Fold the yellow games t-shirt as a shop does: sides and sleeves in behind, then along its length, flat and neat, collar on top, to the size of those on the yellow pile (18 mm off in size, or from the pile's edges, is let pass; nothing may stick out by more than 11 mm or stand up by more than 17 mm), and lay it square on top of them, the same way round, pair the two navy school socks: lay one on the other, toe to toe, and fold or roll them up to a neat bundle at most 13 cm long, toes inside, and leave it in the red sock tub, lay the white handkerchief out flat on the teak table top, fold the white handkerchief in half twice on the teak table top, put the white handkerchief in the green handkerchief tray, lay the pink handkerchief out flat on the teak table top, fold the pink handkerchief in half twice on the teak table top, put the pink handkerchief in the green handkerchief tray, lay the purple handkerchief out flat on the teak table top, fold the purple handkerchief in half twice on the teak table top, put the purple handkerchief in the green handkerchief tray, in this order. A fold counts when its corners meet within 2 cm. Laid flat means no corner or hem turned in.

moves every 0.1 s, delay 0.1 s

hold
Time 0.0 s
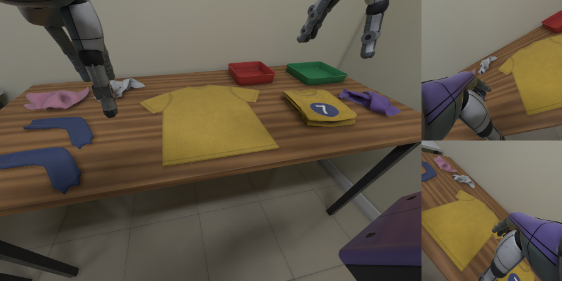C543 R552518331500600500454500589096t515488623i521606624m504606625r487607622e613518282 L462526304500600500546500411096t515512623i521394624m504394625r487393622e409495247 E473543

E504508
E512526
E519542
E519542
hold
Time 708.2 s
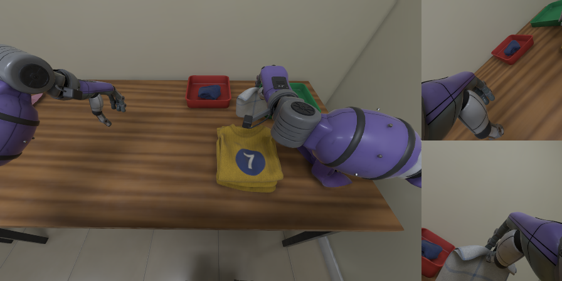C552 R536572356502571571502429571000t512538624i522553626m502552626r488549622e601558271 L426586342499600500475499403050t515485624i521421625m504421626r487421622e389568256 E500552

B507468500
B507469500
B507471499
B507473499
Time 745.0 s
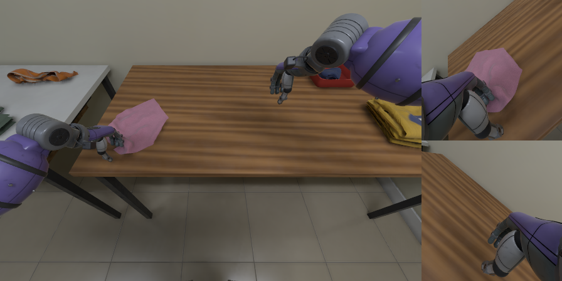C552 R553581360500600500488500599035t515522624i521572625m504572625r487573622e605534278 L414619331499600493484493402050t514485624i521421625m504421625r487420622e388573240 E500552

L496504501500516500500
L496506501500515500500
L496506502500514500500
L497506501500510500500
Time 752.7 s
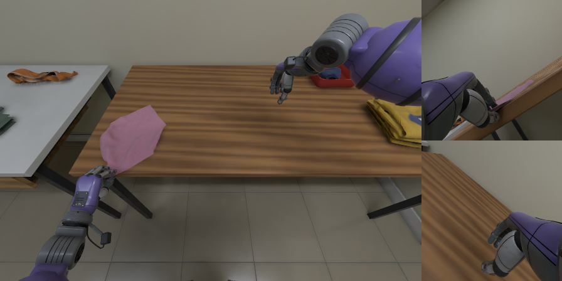C552 R553581360500600500488500599035t515522624i521572625m504572625r487573622e604534278 L416625312500561579500579439003t515463625i521445627m504445626r487450622e421592190 E500552

Lt500494500i500504499m500502499
Lt500493500
Lt500492499
Lt500491498i499507498m501504498r500501499
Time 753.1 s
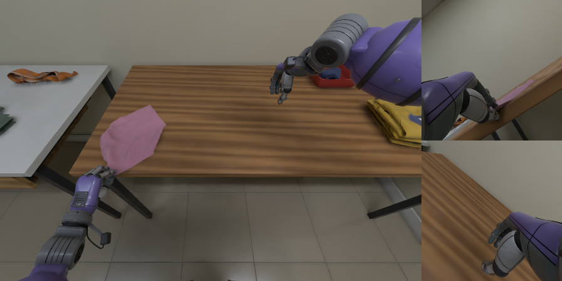C552 R553581360500600500488500599035t515522624i521572625m504572625r487573622e604534278 L416626311500561579500579439001t515461626i522445627m503445627r488449622e421592190 E500552

Lt500489496i499511497m501506498r500502499
R499500500500500501500 L500501501499499500500
R499500500500500502500 L500498500t500490496r500501500
R498500500500501504500 L500494500499500500500
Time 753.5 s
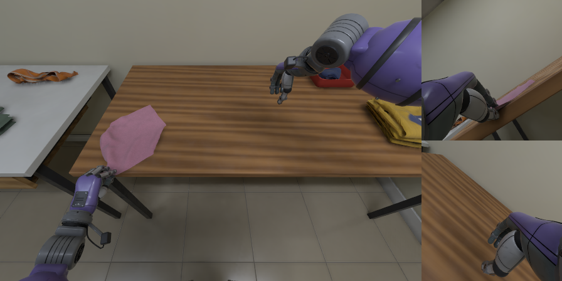C552 R553581360499600500488500599035t515522624i521572625m504572625r487573622e604534278 L416625311500562579501579438000t516460625i522446627m504445627r488451621e422592190 E500552

R498500500500501505500 L500491501499500500500m500506497
R498500500500500505500 L500488502498500500500t500488496i498509497
R498500500500500505500 L500486502t501488496i498510497m500503498r500501500
R497501500500501506500 L500485502499500500500t501487495m500503498
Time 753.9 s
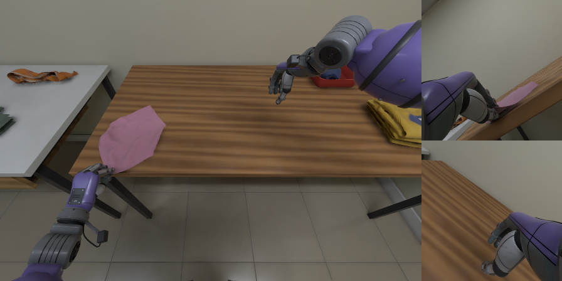C552 R551581360492600500489499599035t515522624i521572625m504572625r487573622e605535277 L416621312500564577500577436000t515459625i522447626m504448625r488451622e420591189 E500552

R497501500500501507500 L500484502498500500500t502485495i499511496m500504498r500501499
R497501499500501507500 L501481504497500500500t502484494r500501499
R496500499500501507500 L501479506497501500500t502483494i498512495m501504498
R495500500499501508500 L502476509497502500500t502482493i498513495m501504498
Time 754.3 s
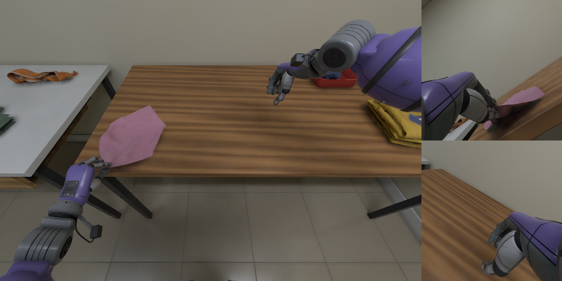C552 R550581360482598500491498600035t515522624i521572625m504572625r487573622e606536275 L416614313500566575501575434000t515458625i522447626m503449625r488452621e417589188 E500552

R495501500499501509500 L504473512496502500500t502481493
R496502499500501509500 L507471515495502500500t502481492i498515494m500505498
R496501499500501509500 L509470518495502500500t502479491
R495501499500501510500 L510467521496502500500t502478491i497516494
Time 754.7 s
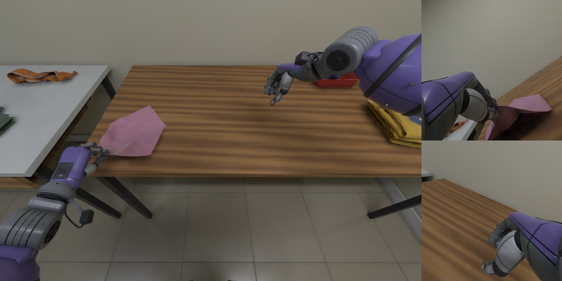C552 R547582359470595500492498600035t515522624i521572625m504572625r487573622e607538274 L418602318502571570498570429000t515458625i522447626m504449625r488452621e409586192 E500552

R495501500500502510500 L511465523496502500500t503477490m501505497r500501500
R495501500500502510500 L513465524495502501500t503476490i498517493m501506497
R495501499500501510500 L515463525495503501500t503475489i498517493
R495501499500501510500 L517465523495503500500t503474488i496518492m501507497r500501500
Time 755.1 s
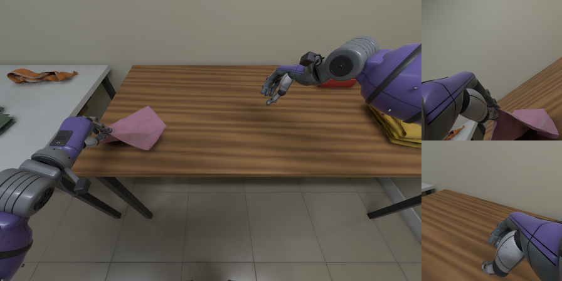C552 R544582359456590500495497600035t515522624i521572625m504572625r487573622e608540272 L423588328503576565496565424000t515457625i524449626m504449625r488453621e399584207 E500552

R495501499500501511500 L518465522495502500500t503474488
R494501500499501511500 L518466519495502500500t502475488r500502499
R494502500499502511500 L518468516495502500500t503474487i493517492m500507496
R494502499500502511500 L519471514496503501500t503473487i493518492m500508496
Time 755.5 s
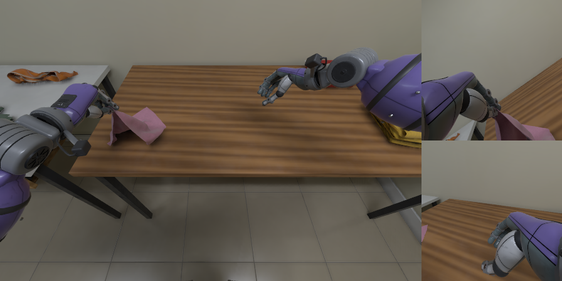C552 R542582359443582500497497600035t515522624i521572625m504572625r487573622e609543270 L431573337505581559493559420000t515454624i526449626m504450625r488455620e392579227 E500552

R495502499500501511500e502504496 L520471513496503501500t504472486i494519491m501508496
R495502499500501511500 L521472512497502500500t505471486i495521490m502508496r501501500
R494501499500502511500 L521472512497502500500t505470485i496522490m502509496
R494501499500501510500 L521475512497502500500t506470484i496523489m501510495
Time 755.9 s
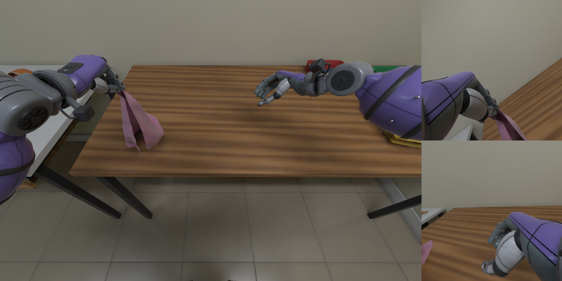C552 R539582359430572502500497600035t515522624i521572625m504572625r487573622e610545268 L440561342507584554490555417000t514453624i522448626m504449625r488456620e391574245 E500552

R494502499500501510500 L522476512497502500500t506469483i496524488
R495503499499501510500 L523476512497502500500t506468482i496525488
R495502499500501510500 L523477511497502500500m500511494
R495501500500501510500 L522479510498502501500t506467480i495526487m500512493
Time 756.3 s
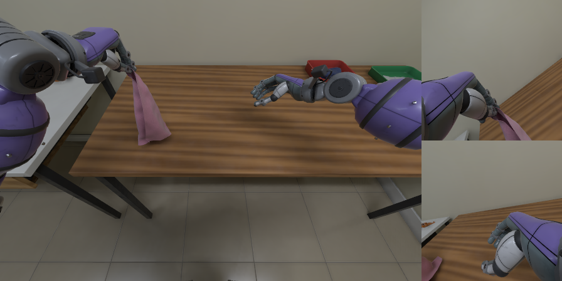C552 R536582358421561503502498600035t515522624i521572625m504572625r487573622e610549267 L449551347508586550487550415000t514452624i523448626m505449626r489456620e397570263 E500552

R494501499500501510500 L522479510498502501500t506466480r500501499
R494502499500501509500 L521481510498502500500t507465479i495527486
R495502499500501508500 L521483509498502500500t507464478
R495502500500501508500 L520484509498502500500i495528485
